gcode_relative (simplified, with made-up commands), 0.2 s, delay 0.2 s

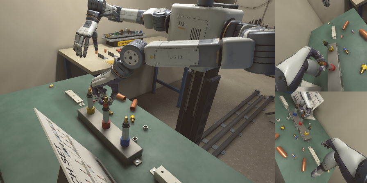R 465 -302 231, 0 0 -100, 86 50 0, 96, tips 15 -12 123, 21 106 124, 4 106 125, -13 107 122, -28 104 102. L 576 12 151, 0 0 -100, -45 89 0, 10, tips 16 -35 124, 24 -59 125, 5 -60 124, -10 -40 61, -21 -39 56. Base. Camera 879 488 502, -60 -64 -48, -75 66 7

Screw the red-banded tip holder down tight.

T2 G91 G1 X0.6 Y-0.4 Z0.0 A0.0 B-0.1 C-5.1 S0.0
T2 M100 (thumb) -0.9 -1.5 -0.2
T2 M100 (index) -0.4 0.9 0.1
T2 M100 (ring) 0.1 -0.8 -2.3
T2 M100 (little) -0.3 -1.1 -1.9
